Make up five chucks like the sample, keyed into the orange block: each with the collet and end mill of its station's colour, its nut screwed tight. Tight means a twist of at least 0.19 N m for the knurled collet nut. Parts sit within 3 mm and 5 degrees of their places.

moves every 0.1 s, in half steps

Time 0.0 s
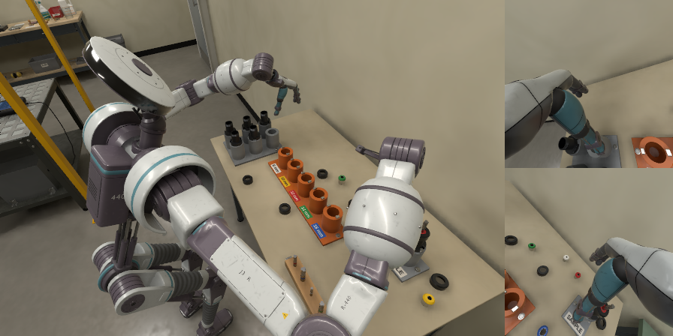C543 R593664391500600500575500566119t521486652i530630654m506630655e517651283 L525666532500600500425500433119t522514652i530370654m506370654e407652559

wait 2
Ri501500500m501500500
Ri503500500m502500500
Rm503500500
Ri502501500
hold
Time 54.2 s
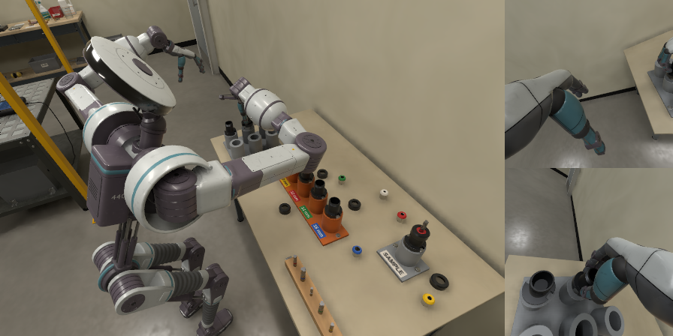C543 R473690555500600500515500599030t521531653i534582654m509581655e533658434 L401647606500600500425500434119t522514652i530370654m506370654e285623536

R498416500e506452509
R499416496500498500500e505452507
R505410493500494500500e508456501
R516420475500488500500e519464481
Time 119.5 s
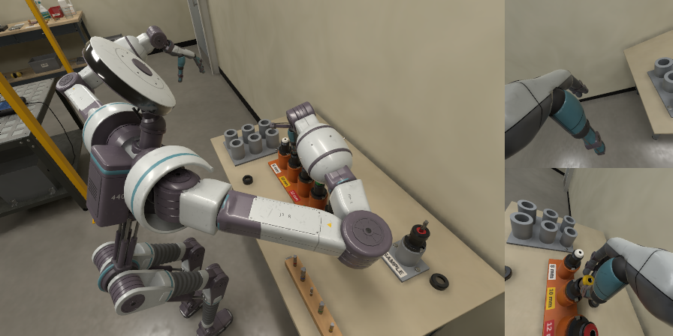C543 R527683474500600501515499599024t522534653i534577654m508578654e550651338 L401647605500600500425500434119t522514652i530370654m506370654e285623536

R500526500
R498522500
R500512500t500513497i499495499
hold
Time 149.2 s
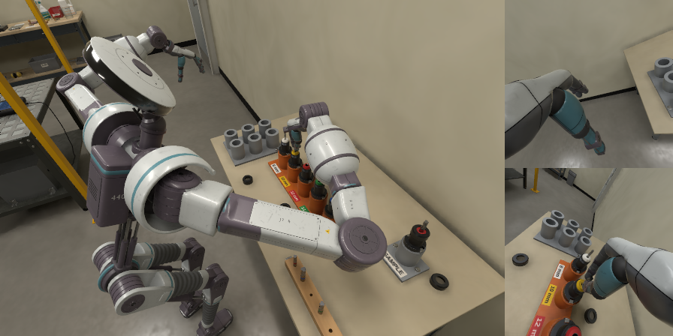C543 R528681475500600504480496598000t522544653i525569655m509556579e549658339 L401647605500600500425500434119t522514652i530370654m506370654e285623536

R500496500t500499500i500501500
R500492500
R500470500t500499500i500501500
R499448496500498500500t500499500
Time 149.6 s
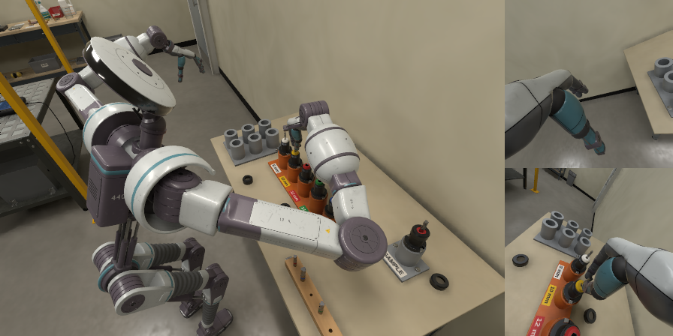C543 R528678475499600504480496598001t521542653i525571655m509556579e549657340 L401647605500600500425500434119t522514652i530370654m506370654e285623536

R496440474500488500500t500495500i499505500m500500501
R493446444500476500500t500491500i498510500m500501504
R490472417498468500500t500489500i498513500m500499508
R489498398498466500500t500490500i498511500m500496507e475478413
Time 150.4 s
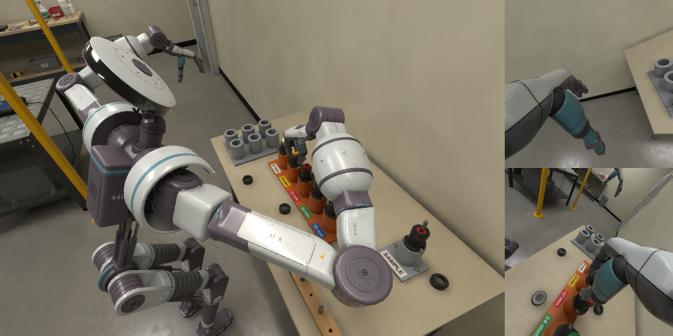C543 R524672443500600504445497584022t521529654i522587655m509554591e540648313 L401647605500600500425500434119t522514652i530370654m506370654e285623536

R486528393496470501500m499500501
R488528393496470501500
R488528391496468501500
R486528391496468503500
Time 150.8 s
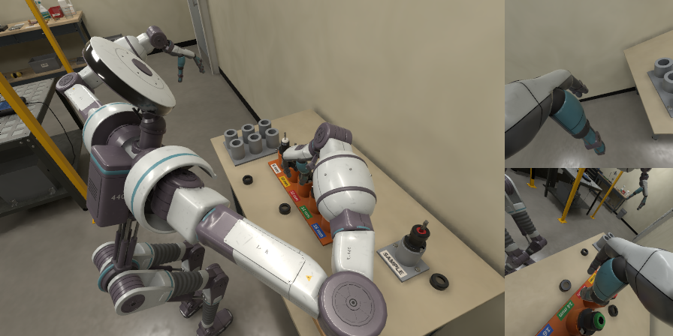C543 R521678420500600503428498570022t521529654i522587655m508554592e529639294 L401647605500600500425500434119t522514652i530370654m506370654e285623536

R486528393496470501500
R486528393496470501500
R488528393498468500500
R488530393498468500500e439440451
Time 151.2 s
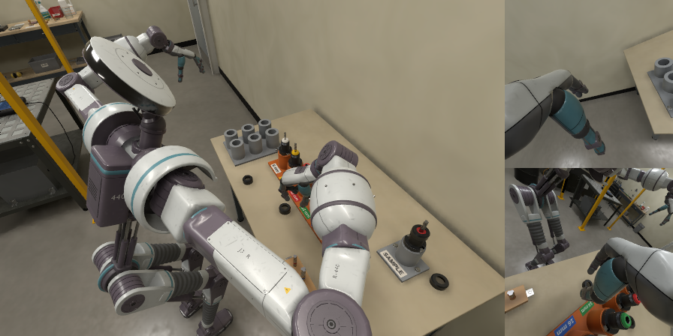C543 R518683398500600503415498552022t521529654i522587655m508554592e516624280 L401647605500600500425500434119t522514652i530370654m506370654e285623536

R488530393496468501500
R486532393496470501500
R486538395496468501500
R487542399498468498500
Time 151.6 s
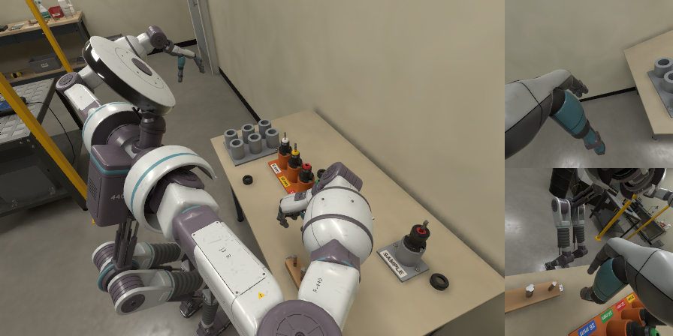C543 R515690376500600502405499532022t521529654i522587655m508554592e503612271 L401647605500600500425500434119t522514652i530370654m506370654e285623536

R490548418498472498500
R492548441496476499500
R497536468
R500518488498494500500
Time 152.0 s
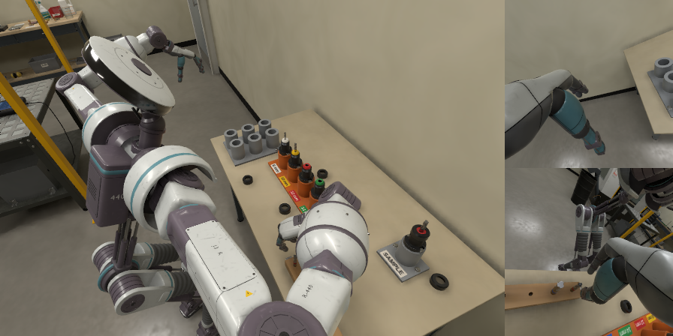C543 R514699364500600501401500516021t521529654i522587655m508554592e498607269 L401647605500600500425500433119t522514652i530370654m506370654e284623536

R500506498
hold
hold
R500522498t500506500i500496500
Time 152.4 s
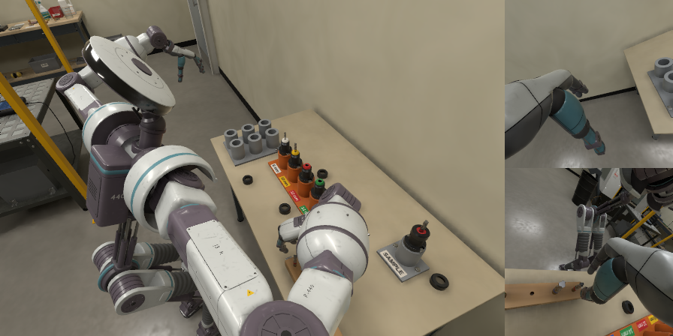C543 R514700363500600501401500515021t521529654i522587655m508554592e498608269 L401647605500600500425500434119t522514652i530370654m506370654e285623536

R502546498498498500500t501507500i501494500
R502556498i501494500
R502548500t500503499
R500530498t500507498i501494498m500500498
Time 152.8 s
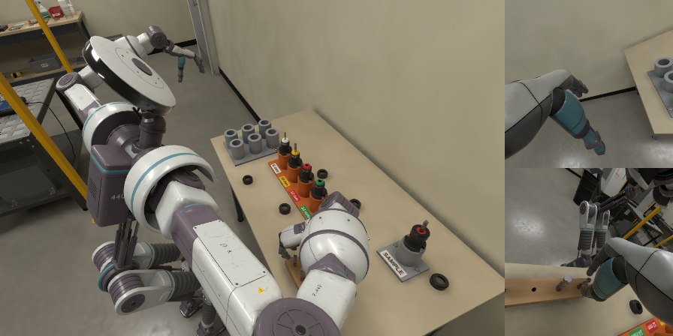C543 R514710363500600500401500515012t522536654i523581655m508554592e502610271 L401647605500600500425500434119t522514652i530370654m506370654e285623536

R500512500500500498500t500501500i500499500m500500501
hold
hold
R500500500t500499500
hold
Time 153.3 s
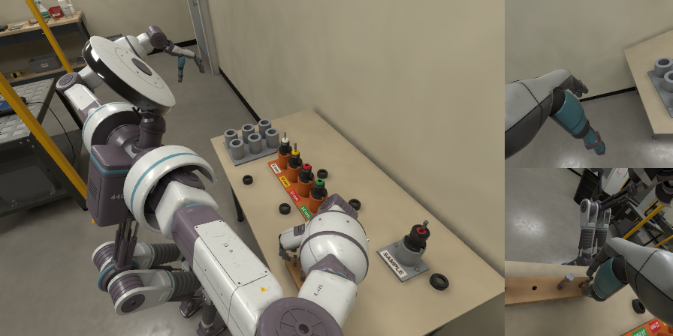C543 R514711363500600500401500514010t522537653i523580655m508554593e503611271 L401647605500600500425500434119t522514652i530370654m506370654e285623536

Rt500502500i500498500
Rt500505500i501494500
hold
Rt499505500i500494500
Rt500505500i500494500
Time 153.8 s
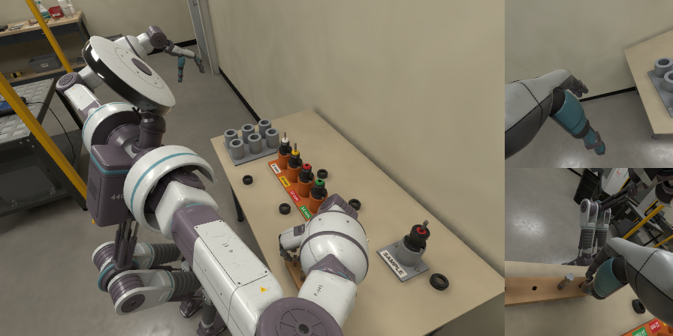C543 R514711363500600500401500515002t522542653i524574655m508554593e502611271 L401647605500600500425500434119t522514652i530370654m506370654e285623536

Rt500505500i500494500
Rt500501499i500498499
Rt500505498i501494498m500500498
Rt501510496i502490496m501499496
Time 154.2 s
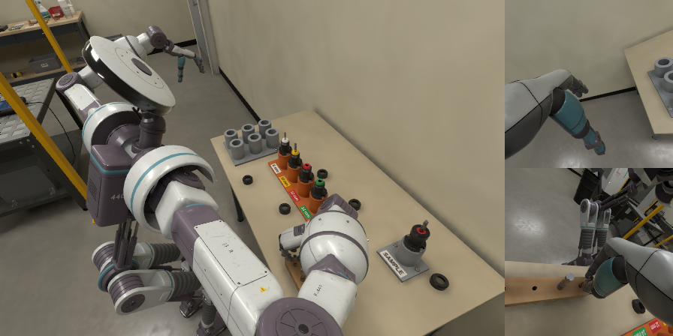C543 R514711363500600500401500515000t521543653i524572655m508554593e502611271 L401647605500600500425500434119t522514652i530370654m506370654e285623536

Rt501512496i502489496
Rm500500496
Rt502511497m500500496
R500496500m500500496
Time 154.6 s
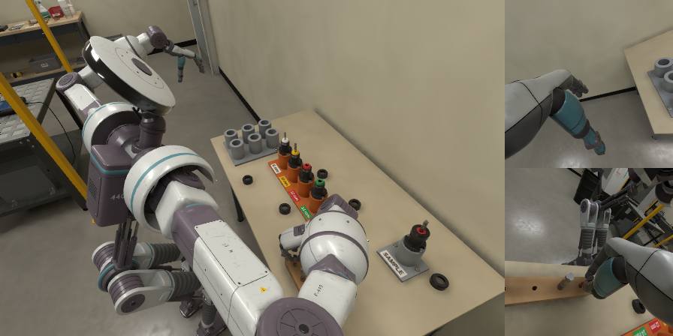C543 R514711363500600500401500515000t520544653i525571655m509554587e503611271 L401647605500600500425500434119t522514652i530370654m506370654e285623536

R500478500m500500496
R500458500e485494492
R501446504500504500500m500500496
R502442512500510500500
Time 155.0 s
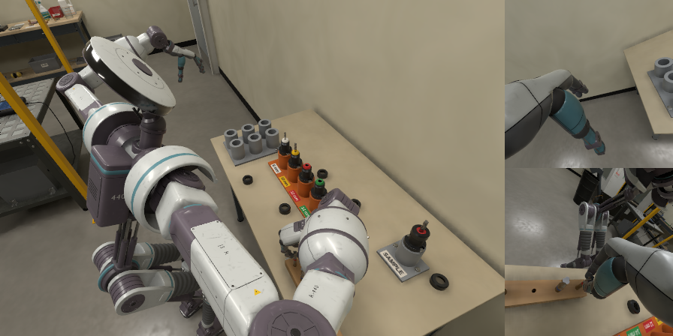C543 R514704363500600500401500515000t521544653i525571655m509554583e500609270 L401647605500600500425500434119t522514652i530370654m506370654e285623536

R510434537500520500500t503511497m500501497
R517428564500528502500
R522428583500534502500
R524434593500536502500m500501498
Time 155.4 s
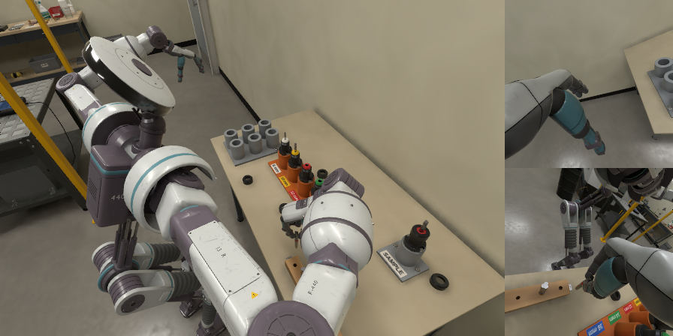C543 R517689374500600499406500533000t521544653i525571655m509555580e502612271 L401647605500600500425500433119t522514652i530370654m506370654e285623536

R525440597502536502500
R525442597502536502500
R525442599502538500500
R525444601502536500500
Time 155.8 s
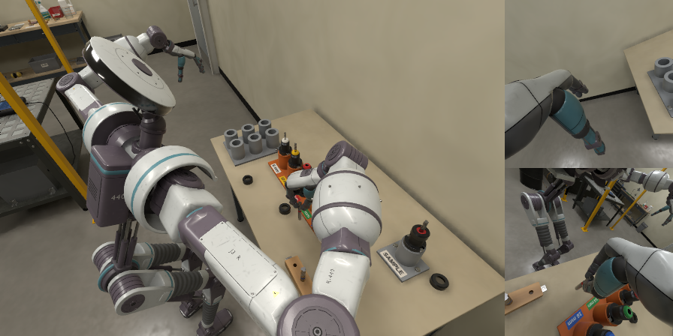C543 R522677395499600499418500557000t521544653i525571655m509556578e514622278 L401647605500600500425500434119t522514652i530370654m506370654e285623536

R525446601504536499500
R525446601504536501500
R525444601504536501500
R525444601502536500500e564550578
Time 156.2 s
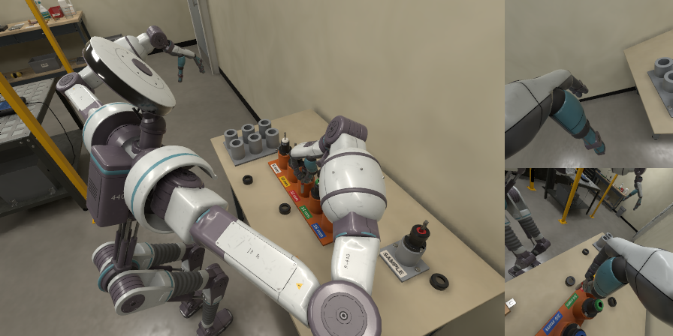C543 R527665415498600500435499576000t521544653i525571655m509556578e527636291 L401647605500600500425500434119t522514652i530370654m506370654e285623536

R525444601502538500500
R526444603502538500500
R526450605504538499500
R526456603504540497500
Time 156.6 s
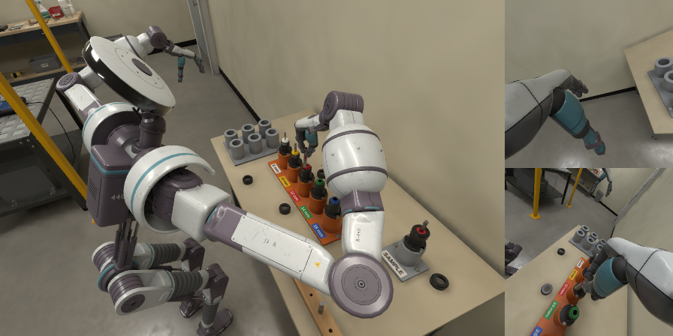C543 R532654436498600501457498590000t521544653i525571655m509556578e540643311 L401647605500600500425500433119t522514652i530370654m506370654e285623536

R522476592502538498500
R516496572502534498500e525504553
R509508543504522497500
R505508515504510497500
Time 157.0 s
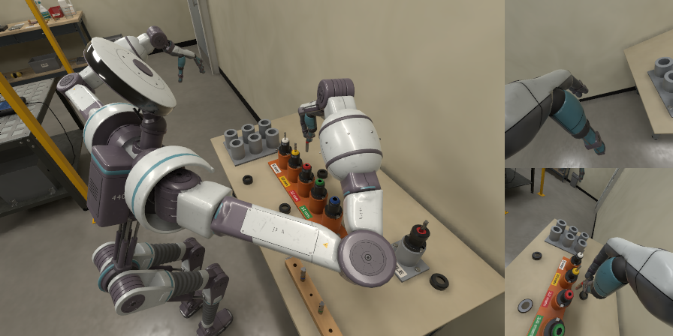C543 R536651451499600501479499598000t521544653i525571655m509556578e546645323 L401648606500600500425500434119t522514652i530370654m506370654e285624536

hold
hold
hold
Rt504511497
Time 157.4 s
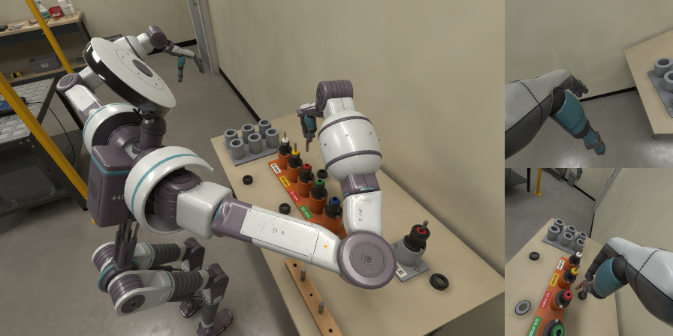C543 R536652451499600502480498598000t521544653i525571655m509556578e546645323 L401647605500600500425500434119t522514652i530370654m506370654e285624536

hold
hold
R500518498
R500538498
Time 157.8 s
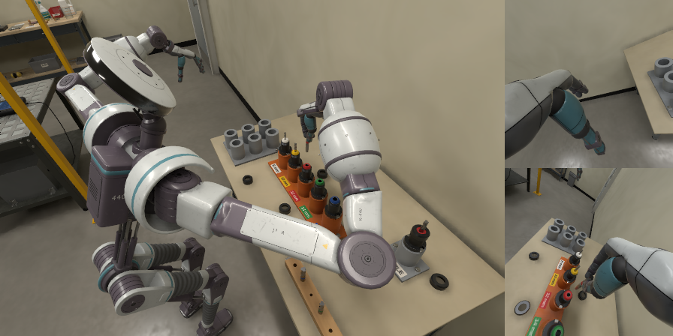C543 R536653452500600502480498598000t522544653i525571655m509556578e546645322 L401647605500600500425500434119t522514652i530370654m506370654e285624536

R502554498
R504558497
R502554498
R500542500
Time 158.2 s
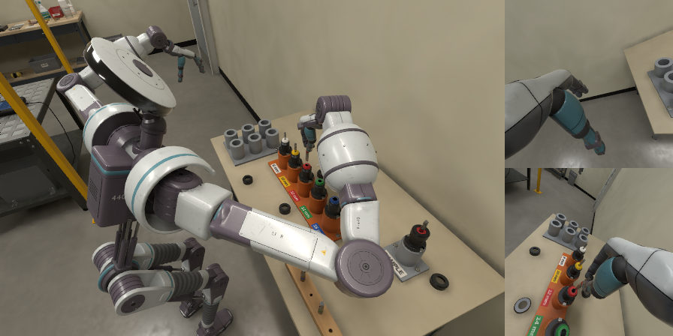C543 R537664451499600502480498598000t522544653i525571655m509556578e543649319 L401647605500600500425500434119t522514652i530370654m506370654e285624536

R498528500
R498520500
R500514500
R500510500
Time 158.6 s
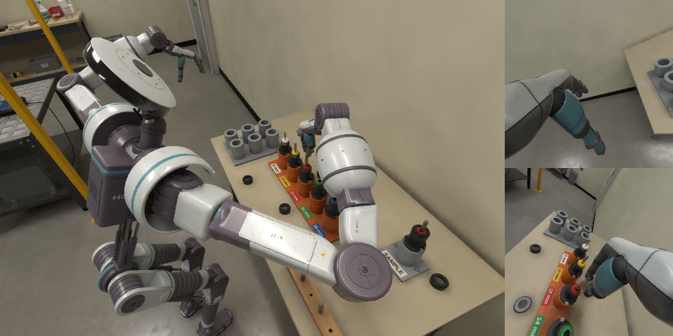C543 R536669451499600502480498598000t522544653i525571655m509556578e543650318 L401647605500600500425500434119t522514652i530370654m506370654e285624536

R500508500
R500508500
hold
hold
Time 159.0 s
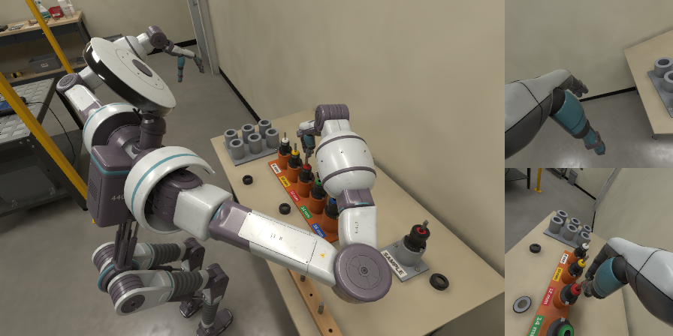C543 R536670451500600503480497598000t522544653i525571655m509556578e542650317 L401647605500600500425500434119t522514652i530370654m506370654e285624536

hold
R502486500
R500464500e505486505
R500442500
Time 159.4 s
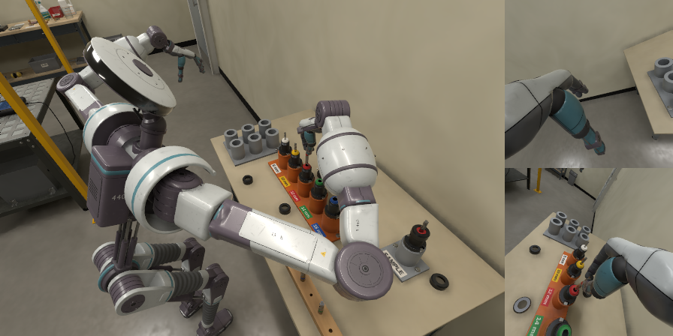C543 R537665451500600503480497598000t522544653i525571655m509556578e543649318 L401647605500600500425500434119t522514652i530370654m506370654e285623536

R500432500
R500436500
R500444500
R500464500
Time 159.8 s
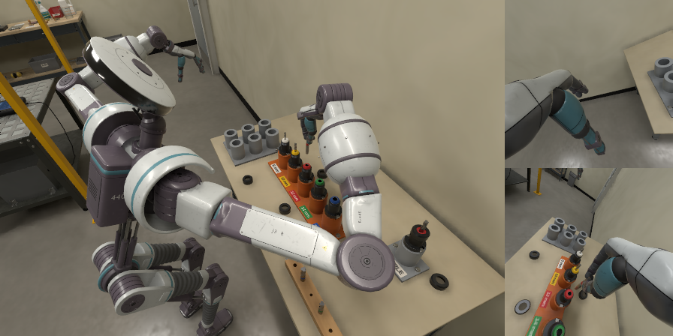C543 R536653451500600503480497598000t522544653i525571655m509556578e545646322 L401647605500600500425500434119t522514652i530370654m506370654e285623536

R500482500
hold
hold
hold
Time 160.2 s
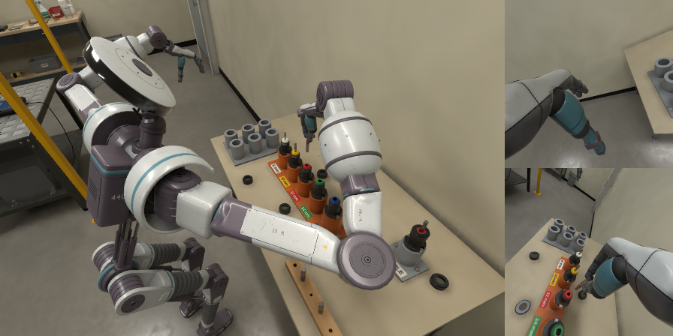C543 R536652451500600502480498598000t522544653i525571655m509556578e546645323 L401647605500600500425500434119t522514652i530370654m506370654e285623536

R500518502
R500538502500500498500
R500556500
R500560498502500498500
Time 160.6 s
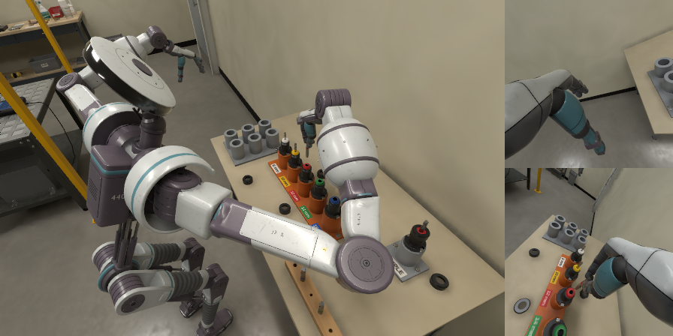C543 R536660451500600502480498598000t522544653i525571655m509556578e545647321 L401647605500600500425500434119t522514652i530370654m506370654e285623536

R500554498e488506478
R500540500
R500528500
R500522500
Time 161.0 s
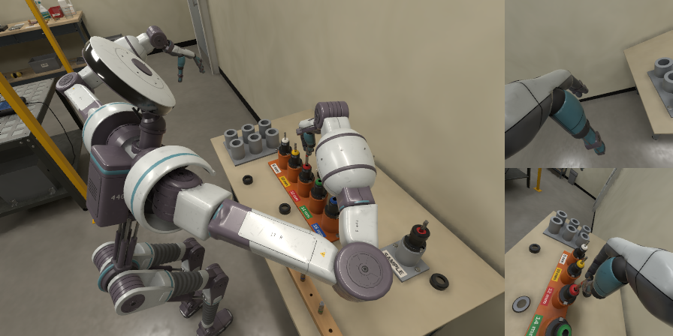C543 R536668451501600503480498598000t522544653i525571655m509556578e543649318 L401647605500600500425500434119t522514652i530370654m506370654e285623536

R500514500
R500510500
R500508500
R500508500
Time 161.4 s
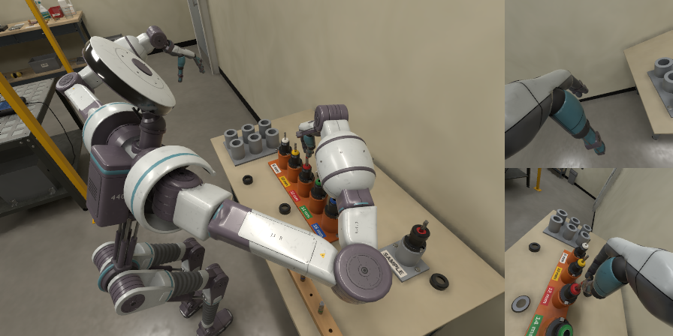C543 R536671451501600503480497598000t522544653i525571655m509556578e542650317 L401647605500600500425500434119t522514652i530370654m506370654e285623536

hold
hold
hold
R500510500
R500522498
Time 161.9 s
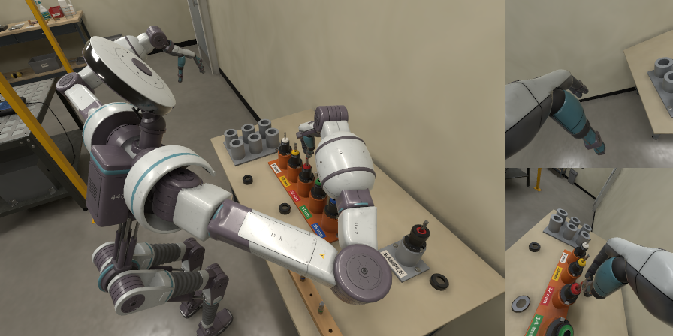C543 R536672451501600503480497598000t522544653i525571655m509556578e542650317 L401647605500600500425500434119t522514652i530370654m506370654e285623536

R500530498
R500530500
R500526500
R500518500
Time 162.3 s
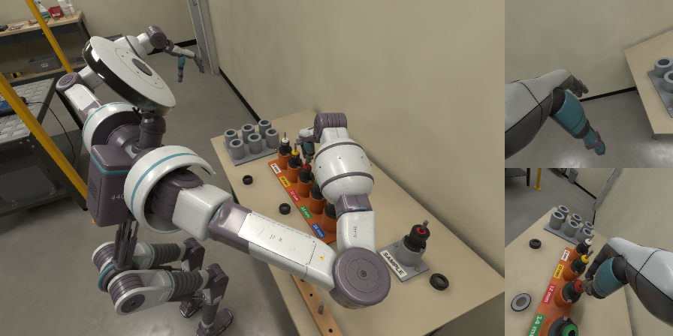C543 R537678451501600503480497598000t522544653i525571655m509556578e541651315 L401647605500600500425500434119t522514652i530370654m506370654e285623536

R500512500
R498508500
hold
hold
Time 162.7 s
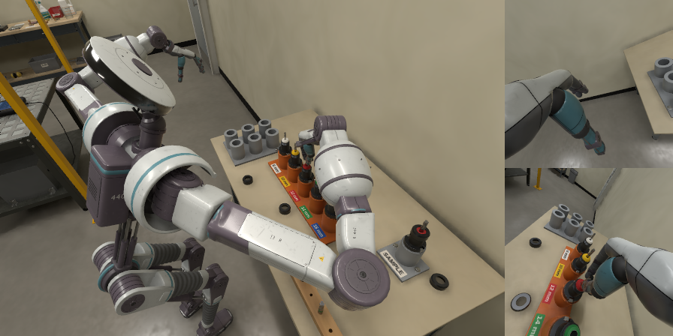C543 R536680451501600503480497598000t522544653i525571655m509556578e541652315 L401647605500600500425500434119t522514652i530370654m506370654e285623536

hold
Rt501506499i501495499
R500498500t500501500i500499500
R500496500t500499500i500501500
R500492500
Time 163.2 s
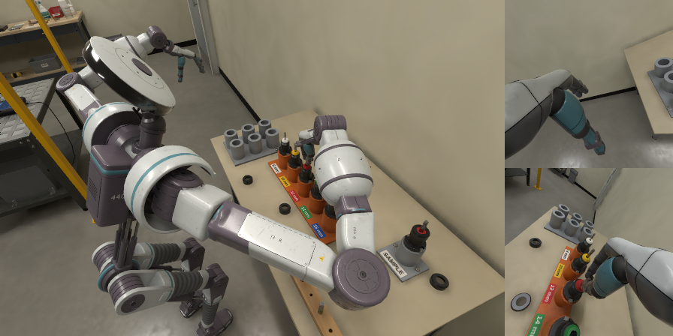C543 R536679451501600503480497598001t522542653i524573655m509556578e541652315 L401647605500600500425500434119t522514652i530370654m506370654e285623536

R500470500t500499499i500501499
R499446496
R497438472500490500500t500495500i499505500m500500501
R496446442498482500500t500492500i499509500m500500502
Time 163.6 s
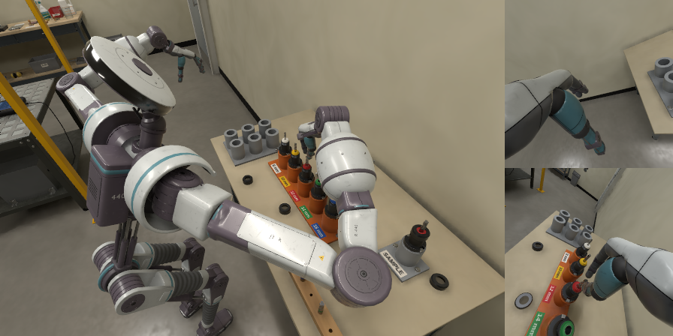C543 R536669448501600503475497597006t522540653i524576654m509556579e541649315 L401647606500600500425500434119t522514652i530370654m506370654e285623536

R496472414498476500500t500489500i498511500m500499509e465456427
R495496395498474500500t500490500i499510500m500499506 Le502502502
R493514388498474500500i499507500m500497507
R493520388498474502500m500498505
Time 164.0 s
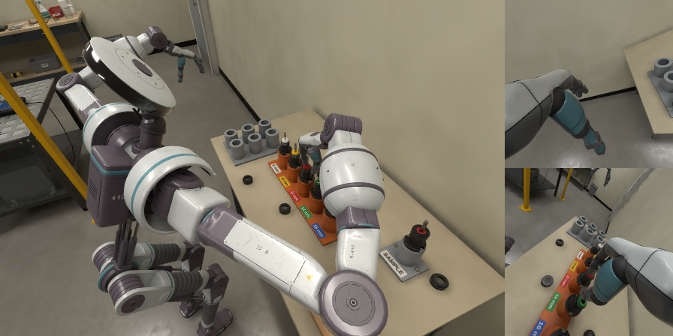C543 R535668426502600503458498591021t522529653i523588654m509553587e532640297 L401647605500600500425500434119t522514652i530370654m506370654e285623536

R494520390498474502500m500501506
R494526390498476502500
R494526390498476500500m500501502
R494526390496476501500m500500501
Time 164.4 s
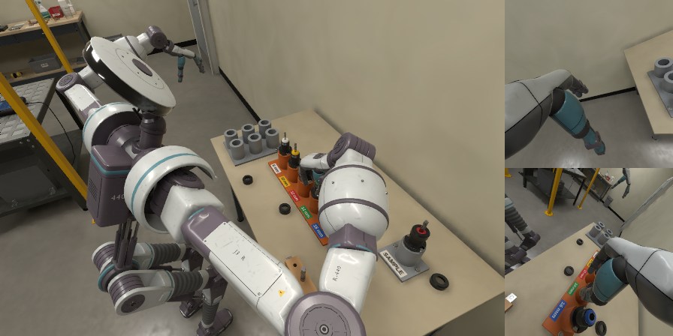C543 R533673404501600503443498582023t522528653i522588654m509554592e515624280 L401647605500600500425500434119t522514652i530370654m506370654e285623536

R494526390496476503500e428440447
R494526390496476503500
R494526390498476500500
R493526388498476500500
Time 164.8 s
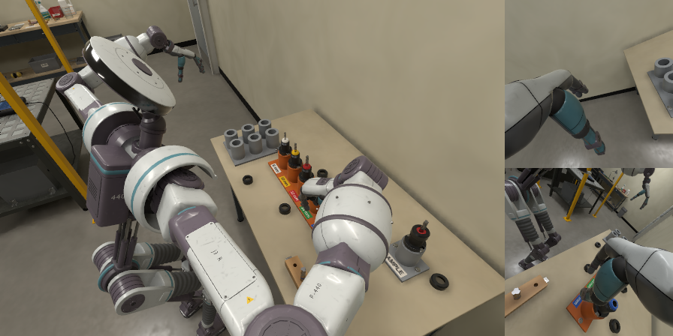C543 R532679381501600503430498571023t522528653i522588654m509554592e500611270 L401647605500600500425500434119t522514652i530370654m506370654e284623536

R493524388496476501500
R492526390496474501500
R494526390496474501500
R494526390496476501500
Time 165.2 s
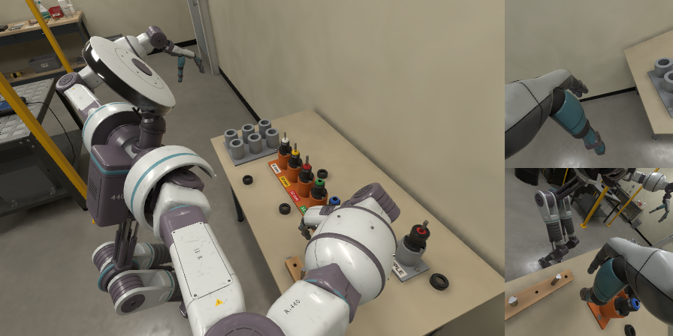C543 R530684358501600502418499558023t522528653i522589654m509554592e487603264 L401647605500600500425500434119t522514652i530370654m506370654e284623536

R494526390496476501500
R494530390496476501500
R494534392496474501500
R493540398498474500500e468488491
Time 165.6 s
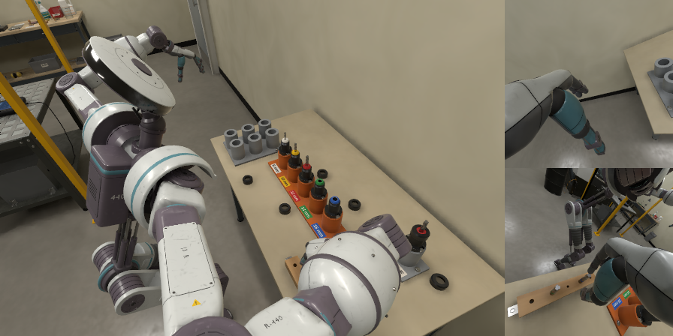C543 R529690336500600502409499542023t522528653i522589654m509554592e477598262 L401647605500600500425500434119t522514652i530370654m506370654e285623536

R496546416498478500500e483498495
R496548438496482501500
R498536466496488501500
R500518488
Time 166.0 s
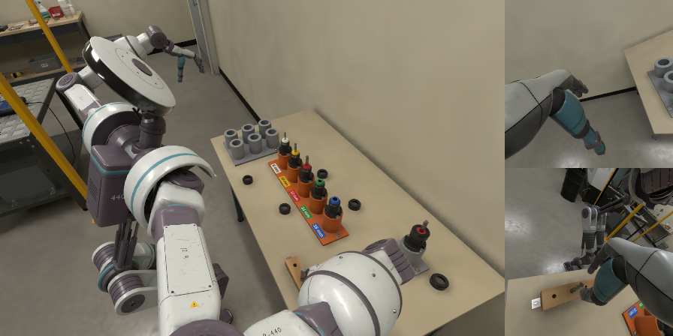C543 R528698325500600502405499532023t522528653i522589654m509554592e475598261 L401647605500600500425500434119t522514652i530370654m506370654e285623536

R500506498
hold
hold
hold
R502522500t500501500
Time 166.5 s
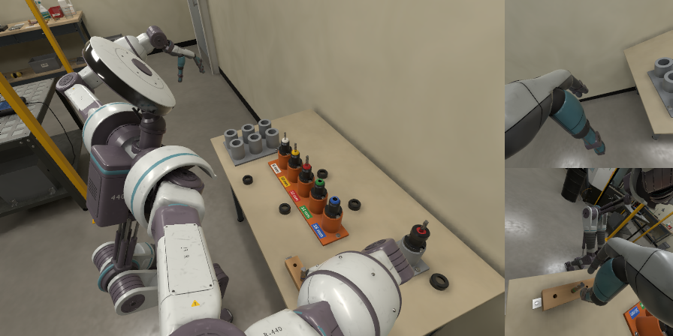C543 R528699325500600501405500532023t522528653i522589654m509554592e476598261 L401647605500600500425500434119t522514652i530370654m506370654e285623536

R504544499498500498500t500504500i500496500
R504554497
R502548498
R500530500t499503500i500496500
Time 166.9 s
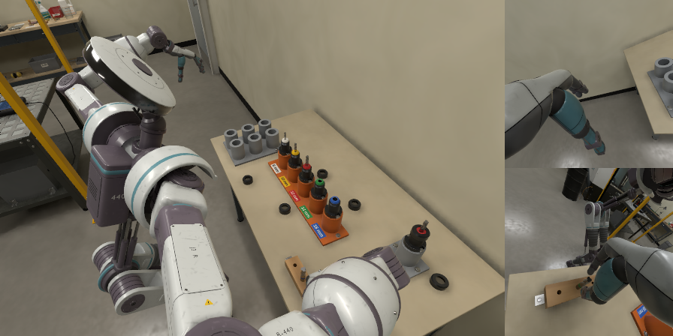C543 R529709324500600500405500532017t522532653i523585654m509554592e480600262 L401647605500600500425500434119t522514652i530370654m506370654e285623536

R498512500
Rt500503500i501497500
R500500500t500501500i500498500
Rt501505499i501495499m500500498
